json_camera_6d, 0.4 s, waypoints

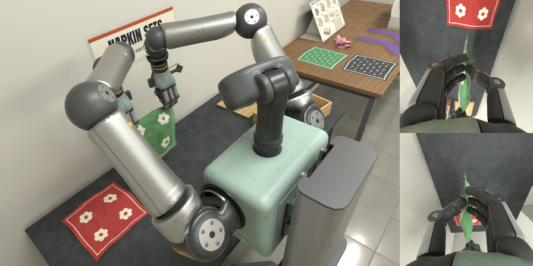R -128 -112 1097, 8 76 64, 74 39 -56, 0, tips 0 -8 144, 23 7 146, 0 9 146, -23 7 146. L -258 -13 997, 8 76 65, -74 -39 55, 0, tips 0 8 144, 23 -7 146, 0 -9 146, -23 -6 146. Base. Camera 934, -9 -76 -64
{"right": {"position": [-0.128, -0.112, 1.097], "rotation": [0.672, -0.518, 0.529, 0.736, 0.387, -0.556], "gripper": 0.000, "thumb": [0.000, -0.008, 0.144], "index": [0.023, 0.007, 0.146], "middle": [0.000, 0.009, 0.146], "ring": [-0.023, 0.007, 0.146]}, "left": {"position": [-0.258, -0.013, 0.997], "rotation": [-0.668, 0.522, -0.530, -0.740, -0.387, 0.550], "gripper": 0.000, "thumb": [0.000, 0.008, 0.144], "index": [0.023, -0.007, 0.146], "middle": [0.000, -0.009, 0.146], "ring": [-0.023, -0.006, 0.146]}, "base": [0.000, 0.000, 0.000]}

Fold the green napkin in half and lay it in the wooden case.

{"right": {"position": [-0.127, -0.114, 1.094], "rotation": [0.672, -0.518, 0.530, 0.736, 0.387, -0.555], "gripper": 0.000, "thumb": [0.000, -0.004, 0.142], "index": [0.023, 0.006, 0.146], "middle": [0.000, 0.001, 0.142], "ring": [-0.023, 0.006, 0.146]}, "left": {"position": [-0.257, -0.016, 0.994], "rotation": [-0.669, 0.521, -0.531, -0.739, -0.387, 0.552], "gripper": 0.000, "thumb": [0.000, 0.005, 0.143], "index": [0.023, -0.006, 0.146], "middle": [0.000, -0.001, 0.142], "ring": [-0.023, -0.006, 0.145]}, "base": [0.000, 0.000, 0.000]}
